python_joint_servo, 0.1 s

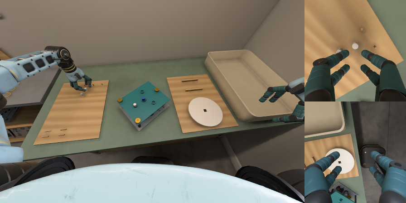R joints 131 102 -105 124 -82 115 24, 315 -421 1039, 0 -1 -100, -100 -1 0, 63, tips 19 -40 131, 19 40 131, -19 40 131, -19 -40 131. L joints 96 56 -115 64 -78 74 -28, 541 453 859, 0 0 -100, 84 -54 0, 24, tips 19 20 131, 19 -20 131, -19 -20 131, -19 20 131. Torso joints 663. Base. Camera 123 3 1350, 55 2 -84, 4 -100 0
right.servo_j([2.289, 1.777, -1.835, 2.166, -1.440, 2.013, 0.424])
right.gripper.move(0.063)
right.move_thumb(0.019, -0.040, 0.131)
right.move_index(0.019, 0.040, 0.131)
right.move_middle(-0.019, 0.040, 0.131)
right.move_ring(-0.019, -0.040, 0.131)
left.servo_j([1.681, 0.982, -2.007, 1.109, -1.358, 1.292, -0.487])
left.gripper.move(0.024)
left.move_thumb(0.019, 0.020, 0.131)
left.move_index(0.019, -0.020, 0.131)
left.move_middle(-0.019, -0.020, 0.131)
left.move_ring(-0.019, 0.020, 0.131)
torso.move(0.663)
base.move(0.000, 0.000, 0.000)

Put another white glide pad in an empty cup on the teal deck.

right.gripper.move(0.064)
right.move_thumb(0.019, -0.041, 0.131)
right.move_middle(-0.019, 0.041, 0.131)
left.servo_j([1.662, 0.969, -2.005, 1.077, -1.350, 1.281, -0.505])
left.move_index(0.019, -0.020, 0.130)
left.move_middle(-0.019, -0.019, 0.131)
